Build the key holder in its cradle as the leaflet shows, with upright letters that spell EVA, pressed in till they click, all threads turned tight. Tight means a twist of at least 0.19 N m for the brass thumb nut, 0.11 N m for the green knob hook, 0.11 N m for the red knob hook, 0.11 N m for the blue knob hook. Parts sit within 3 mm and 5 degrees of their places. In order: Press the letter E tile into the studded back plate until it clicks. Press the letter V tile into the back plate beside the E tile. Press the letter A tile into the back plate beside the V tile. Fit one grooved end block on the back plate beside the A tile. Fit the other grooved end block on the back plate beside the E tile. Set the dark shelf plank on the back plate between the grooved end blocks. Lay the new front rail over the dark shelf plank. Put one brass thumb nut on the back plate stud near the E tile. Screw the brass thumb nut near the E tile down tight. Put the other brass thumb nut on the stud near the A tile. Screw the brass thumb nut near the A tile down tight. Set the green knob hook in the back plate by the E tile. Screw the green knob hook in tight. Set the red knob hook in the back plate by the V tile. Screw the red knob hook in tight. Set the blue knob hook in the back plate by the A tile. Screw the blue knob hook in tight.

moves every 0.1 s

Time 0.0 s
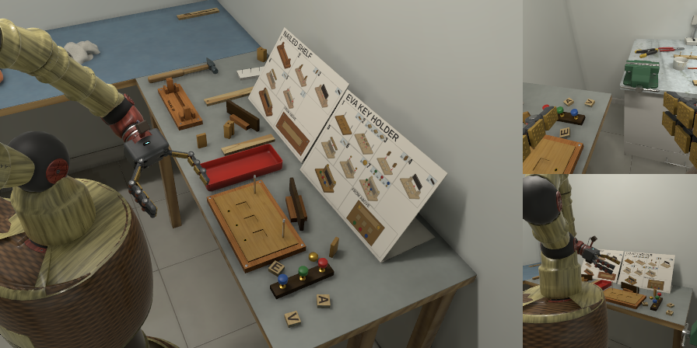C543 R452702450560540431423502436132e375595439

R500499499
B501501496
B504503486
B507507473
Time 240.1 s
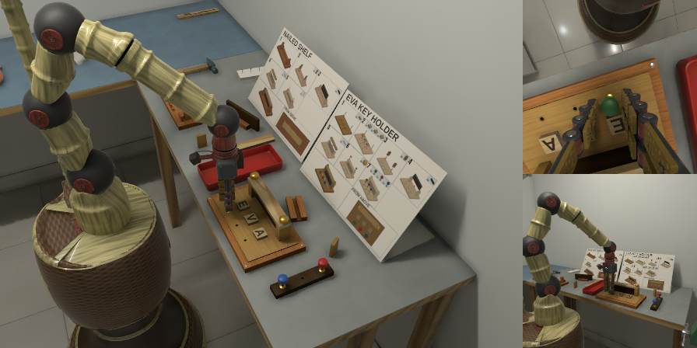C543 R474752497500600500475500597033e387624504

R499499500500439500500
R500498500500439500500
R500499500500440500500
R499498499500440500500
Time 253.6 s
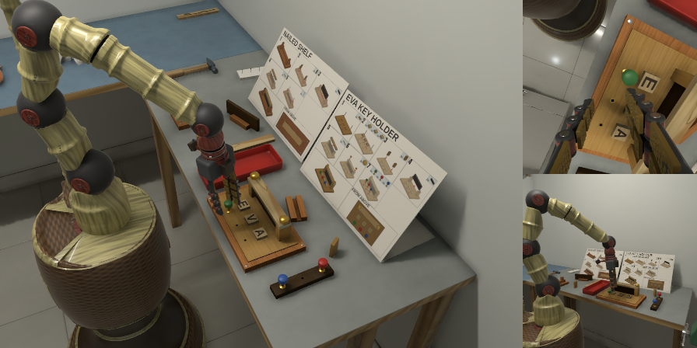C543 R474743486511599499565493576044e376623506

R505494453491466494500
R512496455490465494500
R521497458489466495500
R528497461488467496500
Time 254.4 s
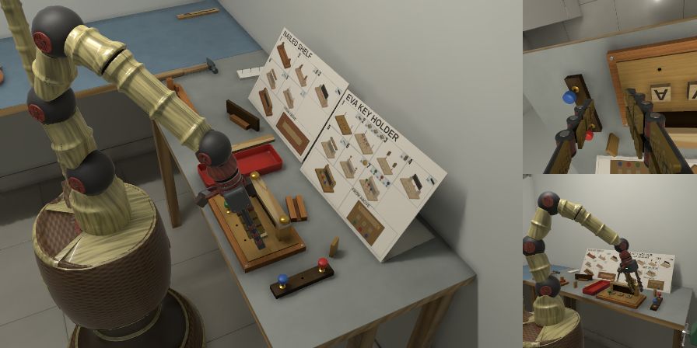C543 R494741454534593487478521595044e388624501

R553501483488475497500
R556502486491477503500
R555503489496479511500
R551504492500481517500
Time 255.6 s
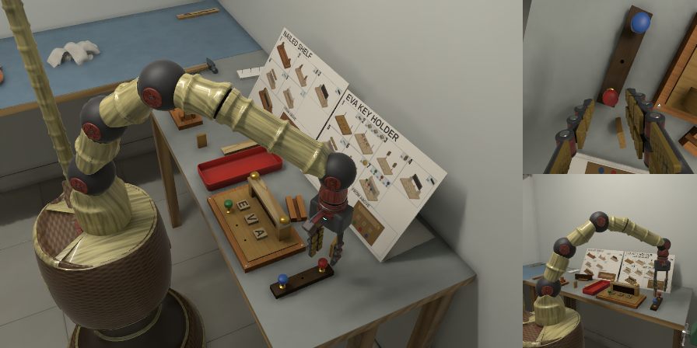C543 R537748445500600501426499567044e443645480

hold
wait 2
R499498501
hold
hold
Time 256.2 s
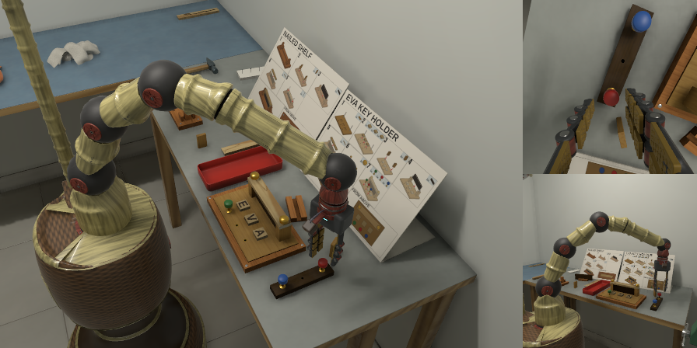C543 R537748445500600501426499567044e443645480

hold
R499501500500496500500
R499503501500492500500
R498505501500486500500
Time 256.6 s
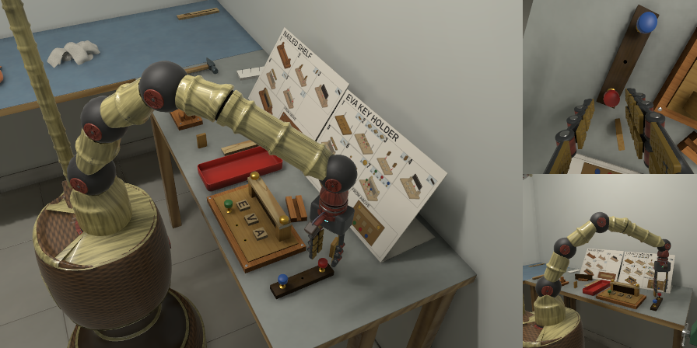C543 R538750445499600501421499561044e444645480

R497504501500482499500
R497505501499480499500
R497505500499481499500
R498509501500488500500
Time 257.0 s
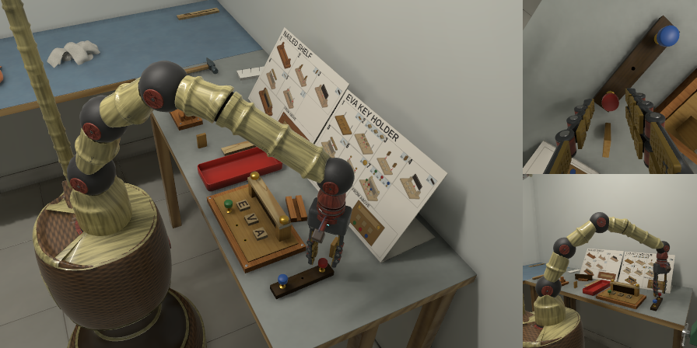C543 R537753445500600500407500538044e444645480

R499510500500496500460
R499507500500499500460
R499501501500500500460
hold
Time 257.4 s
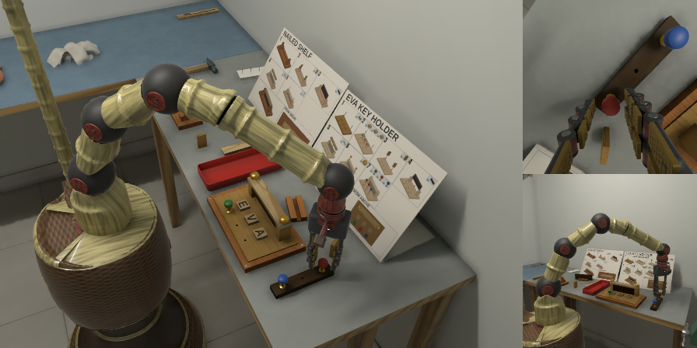C543 R537756445500600500407500536038e445646480

R498497501500500500460
hold
R499498500
hold
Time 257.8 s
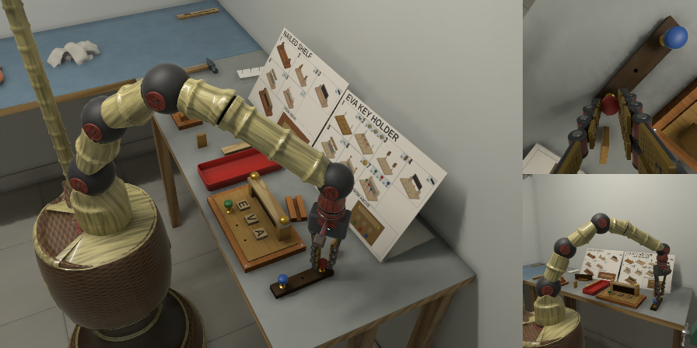C543 R537756445499600500407499536023e445647480

hold
hold
hold
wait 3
R498497501
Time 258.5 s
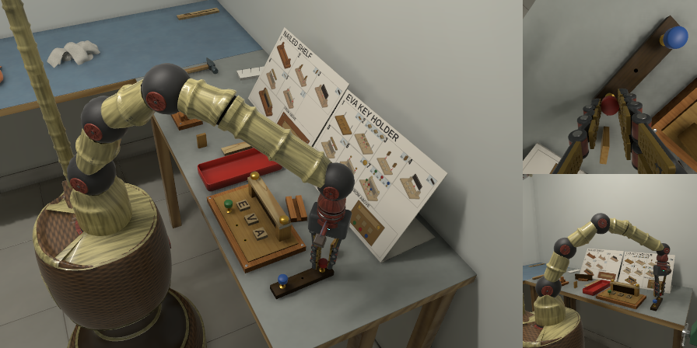C543 R537756445499600500407499536023e445647480

hold
hold
hold
R498487500500500499500
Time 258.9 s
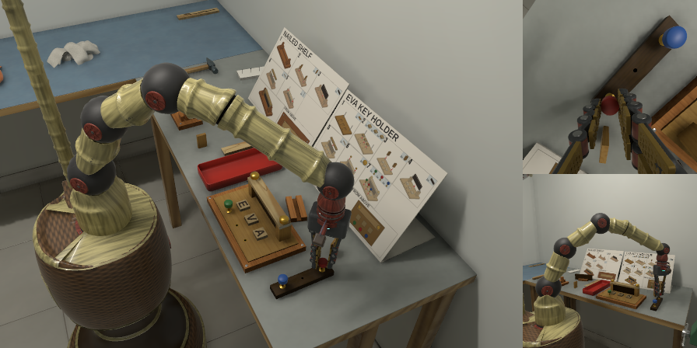C543 R537755445499600500407499536023e445646480

R495475501499498496500
R486470503495494488500e465471513
R476473505491489480500
R468477506489486476500
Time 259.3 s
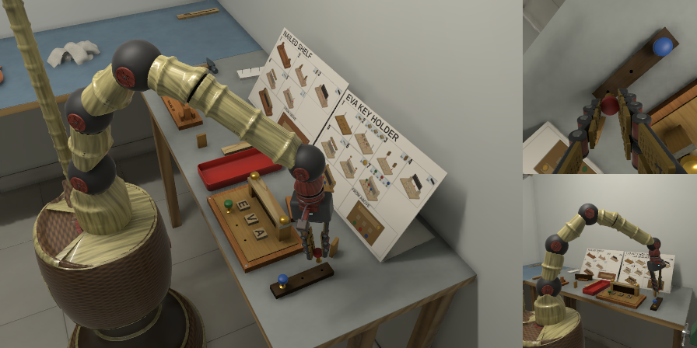C543 R531744447520598492406522525023e430635485

R465483507487484477500
R463489509486483480500
R457491513484480484500
R450491518483477488500
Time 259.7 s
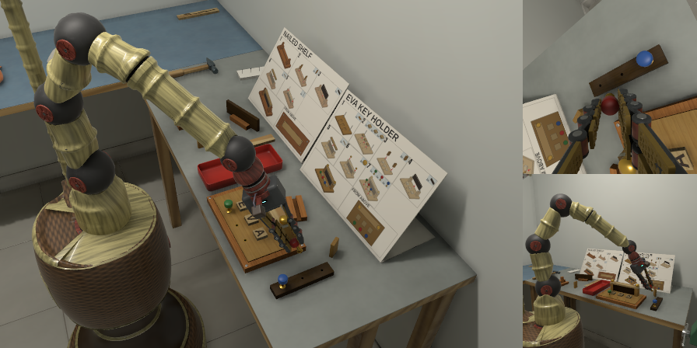C543 R514740451550585482413549491023e400626496

R446492523483475497500
R447495526486474506500
R453499530489473515500
R459502533493473521500
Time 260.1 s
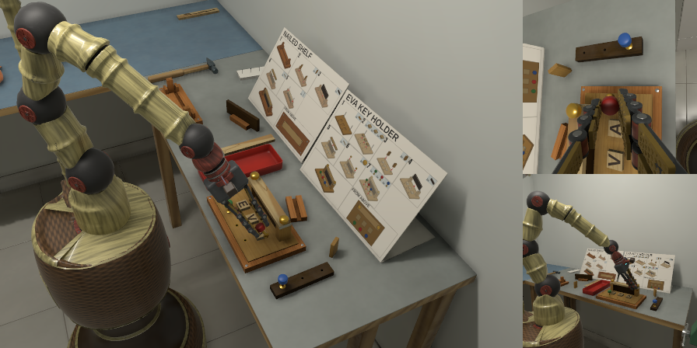C543 R493738464548586484420535451023e377624506

R465504535497473527500
R470506535500473530500
R477511536502474529500
R484517533503478525500
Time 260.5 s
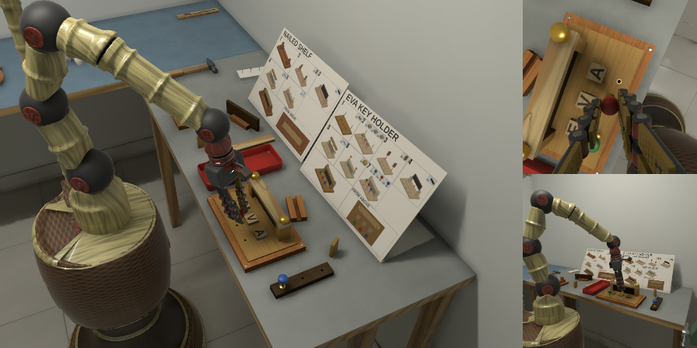C543 R483742477519598495434509426023e381623504

R491520523503486519500
R495518512503493512500
R498510505502498506500
Re511493498
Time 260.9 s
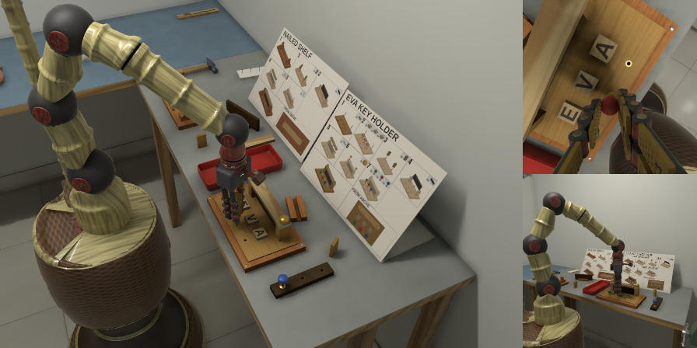C543 R480750484500600500443500418023e393624502

Re506492499
Re505493499
Re504495499
hold
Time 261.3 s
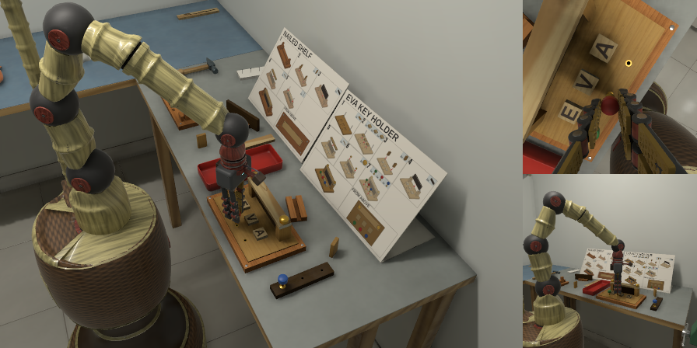C543 R480749484500600500443500418023e394623502

Re503496500
hold
R499501500
R499503499
R499504499
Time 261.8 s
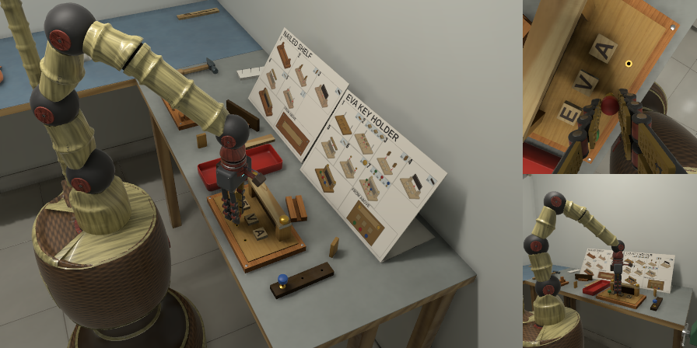C543 R480750484500600500443499418023e394623502

R499503500
hold
R499500501
hold
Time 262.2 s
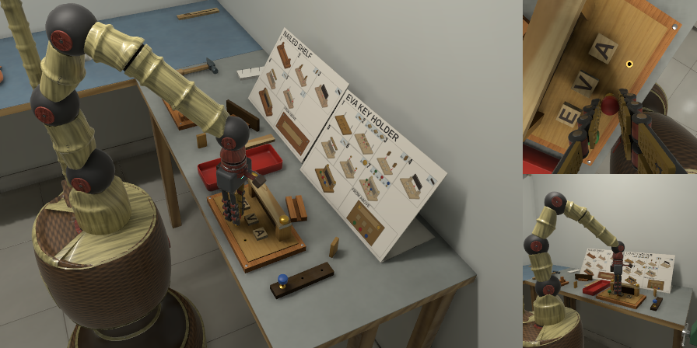C543 R480752484500600500443500418023e395623502

R498499500
R498499499
hold
R499499499
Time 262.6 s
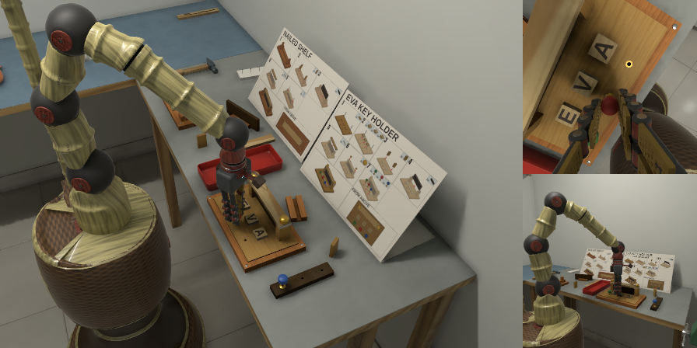C543 R480752484500600500443500418023e395623502

hold
R500499499
hold
R499499500
R499500500
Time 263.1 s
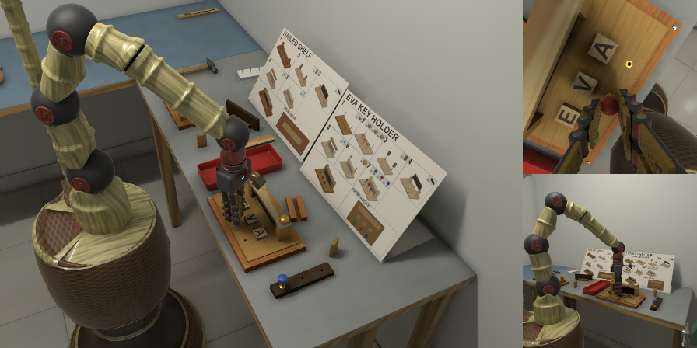C543 R480752484500600500443500418023e395623501

hold
hold
R499499500499524500500
R499499499500548500500
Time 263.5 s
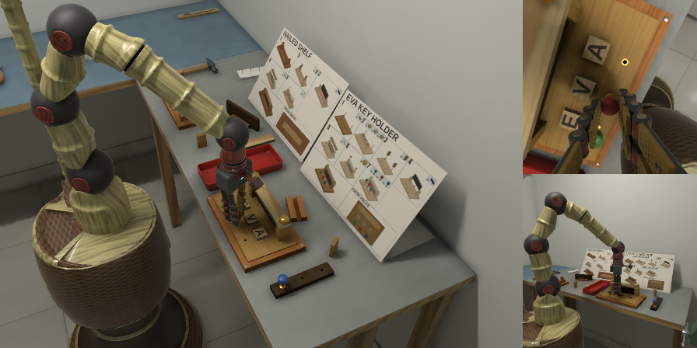C543 R480752484500600500434500425023e395623502

R499499499500558500500
R499499499500559500500
R498499499499559500500
R498499499499559500500
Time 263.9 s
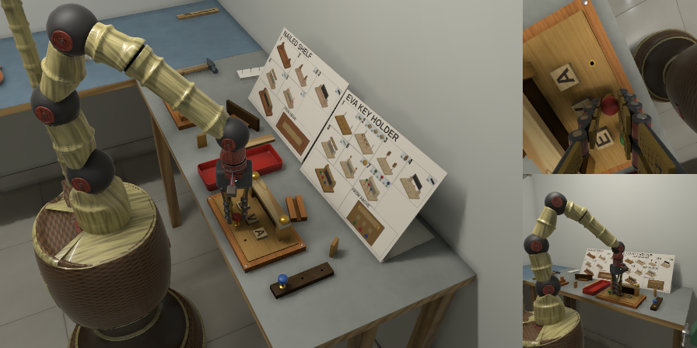C543 R481752484500600500401500511023e395623501

R498499499500559500500
R498499499500560500500
R498499499500560500500
R498499500500559500500
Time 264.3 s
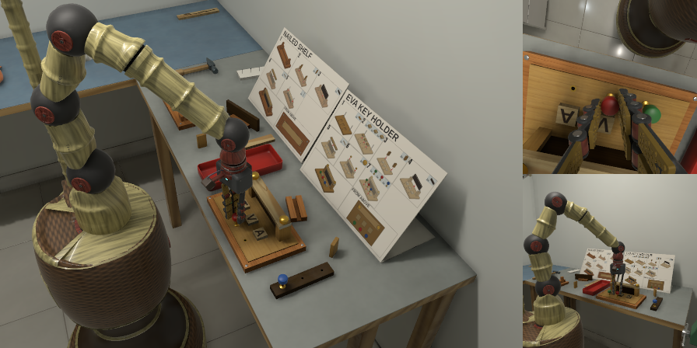C543 R481752483500600500444500583023e395623501

R498499500500559501500
R498499500500559501500
R498499500500559500500
R498499500500559500500
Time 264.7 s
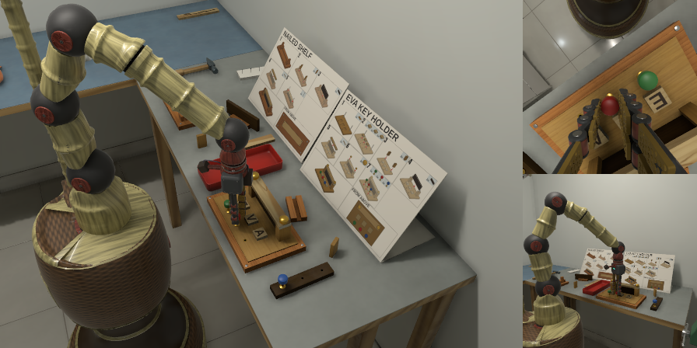C543 R480752483500600500526500597023e395623501

R498499500500560501500
R499499500500560501500
R499499501500559500500
R499499501500556500500
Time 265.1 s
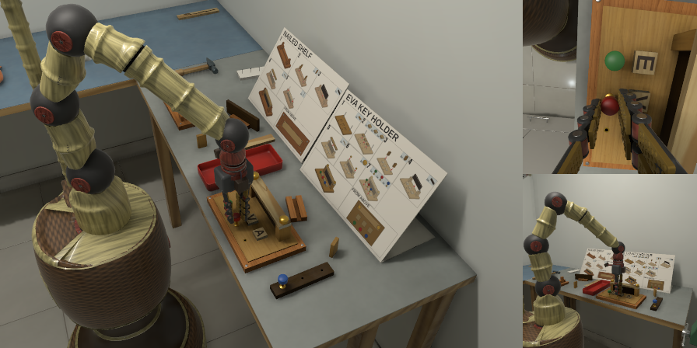C543 R480752483500600500590500544023e395623501

R499499501500543500500
R499499501500529500500
R499499501500522500500
R499499501500520500500
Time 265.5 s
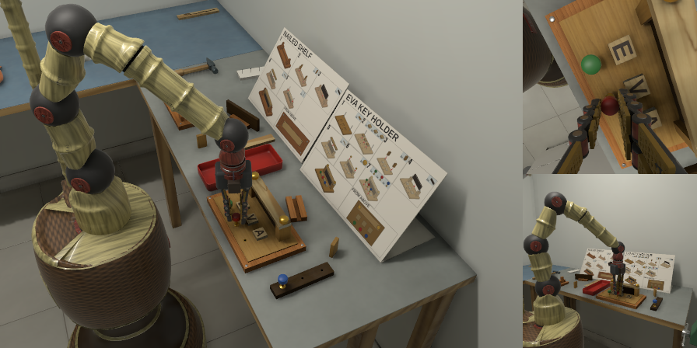C543 R480752483500600500600500502023e395623501

R499499501500519500500
R499499501500522501500
R499499501500535501500
R499499501500550500500
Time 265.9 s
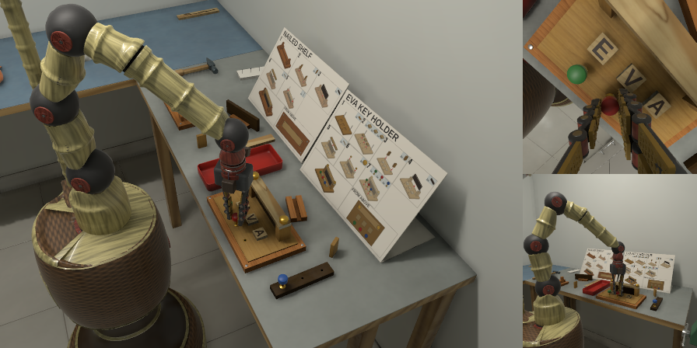C543 R480752483500600500595500469023e395623501

R499499501500557500500
R500499500500556500510
R500499500500543500500
R500499500500529500500
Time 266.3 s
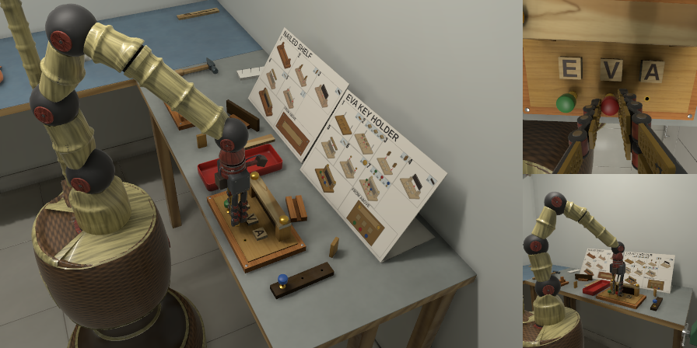C543 R480752483500600500544500410023e395623501

R500499500500522500500
R500499500500520500500
R499499500500519500500
R498498500500514500500
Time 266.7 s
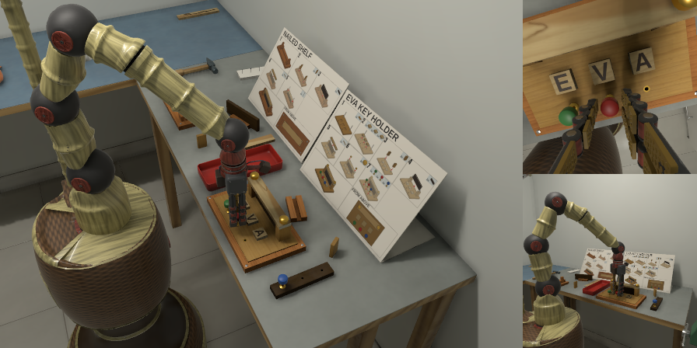C543 R480753483500600500516500401033e395623501

R498498500500487500500
R499498500500458500500
R499498500500443500500
R499498500500440500500
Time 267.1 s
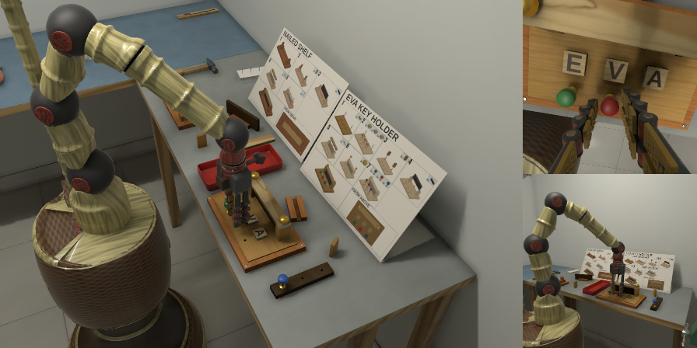C543 R480752483500600500568500427033e395623501

R499498500501439499500
R499498500501439500500
R499499500500440500500
R499499500500440500500
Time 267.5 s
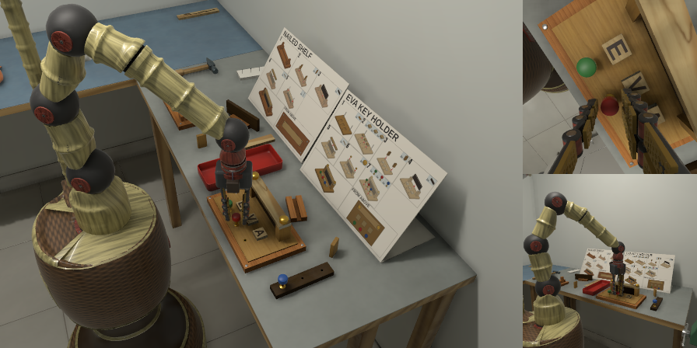C543 R480752483500600500600500506033e395623501

R499499500500439500500
R499498500500439499500
R499498500500440499500
R499498500500440500500
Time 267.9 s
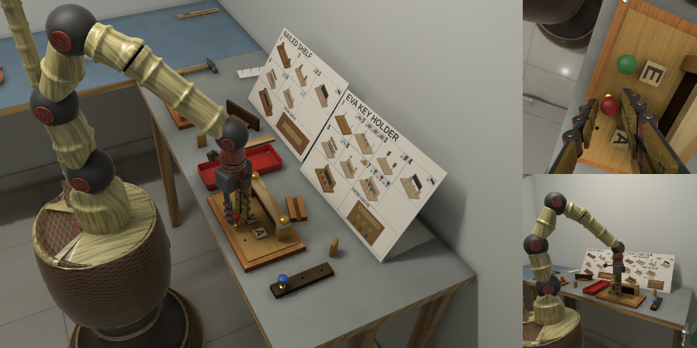C543 R480752483500600500560500580033e395623502

R499499500500440500500
R499499500500440500500
R499499500500440500500
R499498500500439500500
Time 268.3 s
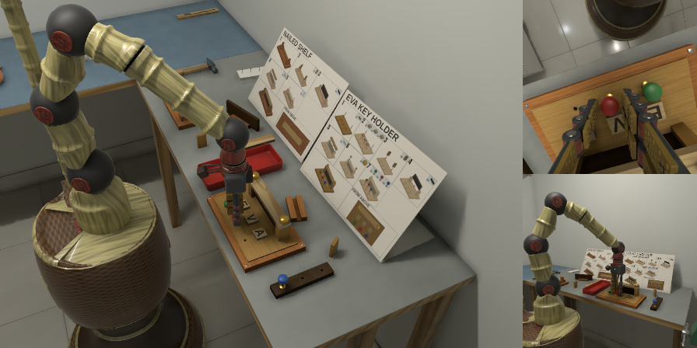C543 R480752484500600500477500597033e395623501

R499499500500439500500
R499499500500440500500
R499499500500440500500
R499498500500440500500
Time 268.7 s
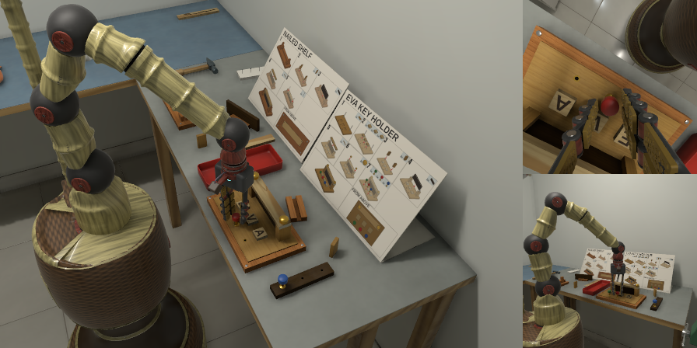C543 R480752484500600500416500554033e395623501

R499498500500440500500
R499498500500440500500
R499499500501439499500
R499499500501439499467
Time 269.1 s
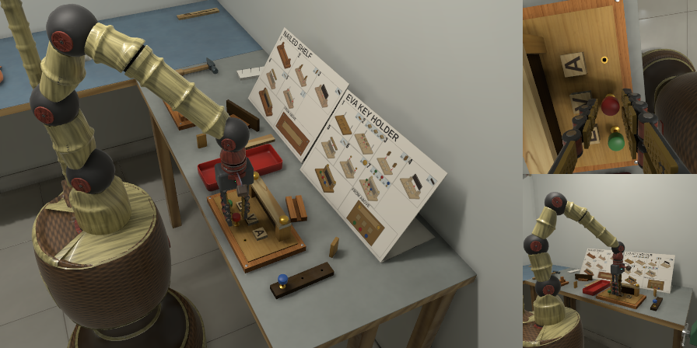C543 R480752484500600500409500459033e395623502

R498499499500440500500
R499498500500444500500
R499498500500464500500
R499498500500486500500
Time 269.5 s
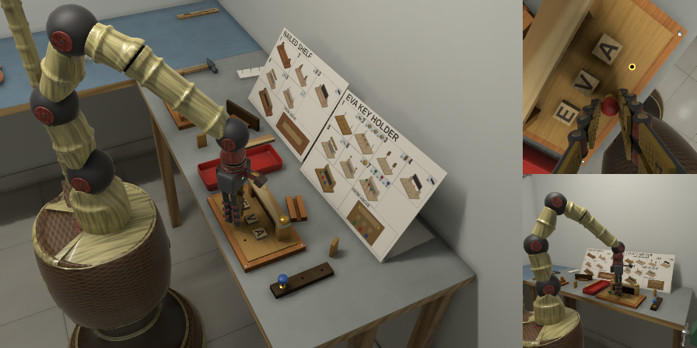C543 R480752483500600500452500412024e395623501

hold
hold
hold
hold
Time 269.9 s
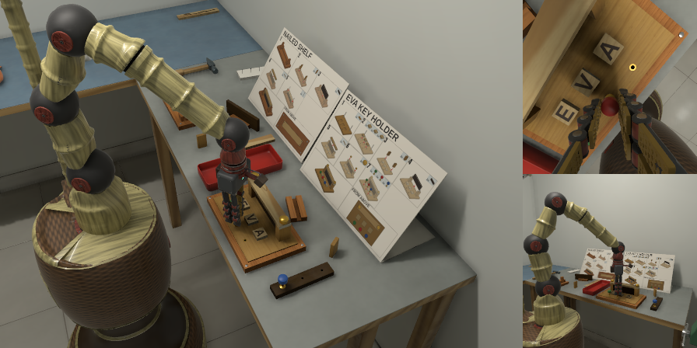C543 R480752483500600500452500412023e395623502

R499499500500524500500
R499499500500548500500
R499499500500560500500
R499499500500560500500
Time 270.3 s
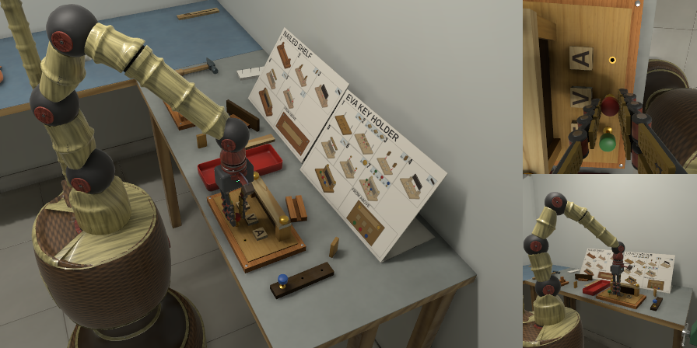C543 R480752483500600500408500460023e395623501

R499499500500560500500
R499499500500560500500
R499499500500561500500
R499499501500561500500
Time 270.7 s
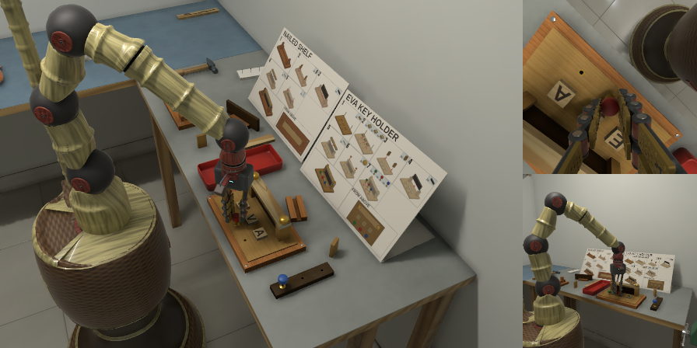C543 R480752483500600500406500535023e395624501

R499499501500561500500
R499499501500560500500
R499499500500560500500
R499499500500560500500
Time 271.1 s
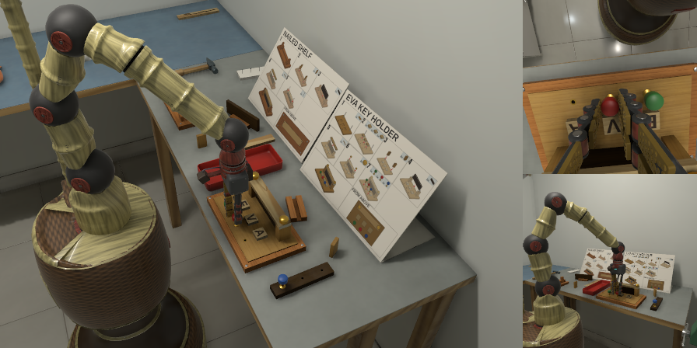C543 R480752483500600500467500594023e395623501

R499499500500561501500
R499499500500561501500
R499499500500560500500
R499499500499560500500
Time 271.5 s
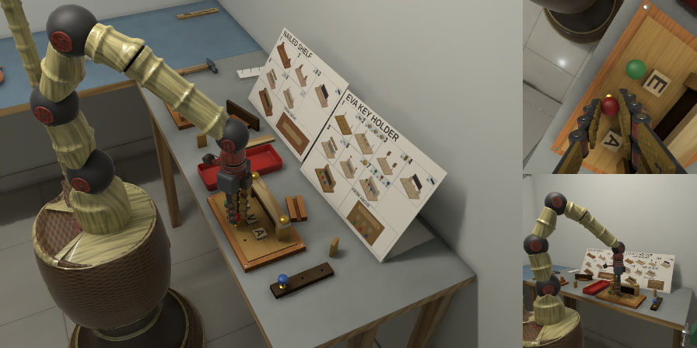C543 R480752483500600501560500580023e395624501

R500499500499561500500
R499499500500558500500
R499499500500544500500
R499499500500529500500
